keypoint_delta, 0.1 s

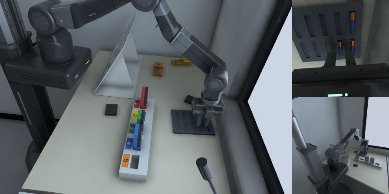R 265 648 622, 0 100 0, 100 0 -1, 20. Base. Camera 675, 3 64 77, 100 -5 0

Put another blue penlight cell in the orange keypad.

R500506499499501501499501501
